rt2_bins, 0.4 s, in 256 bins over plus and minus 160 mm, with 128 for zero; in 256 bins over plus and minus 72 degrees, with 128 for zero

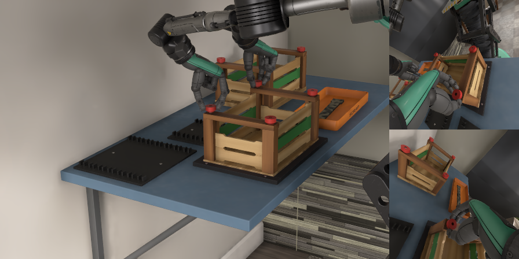R 517 -129 158, -1 -1 -100, -21 -98 1, 21, tips 15 28 124, 23 66 125, 5 63 125, -10 43 56, -22 42 51. L 522 120 160, 0 -1 -100, 69 72 -1, 22, tips 16 -28 125, 24 -66 126, 6 -64 125, -10 -43 56, -22 -42 50. Base. Camera -284 1435 667, 51 -79 -35, -84 -54 -3

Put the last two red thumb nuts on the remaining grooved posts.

0 128 127 127 129 128 198 158 128 121 128 128 132 128 128 137 128 128 127 131 128 127 131 128 128 127 129 128 197 158 128 135 128 128 122 128 128 122 128 128 129 131 128 129 131 128 128 128
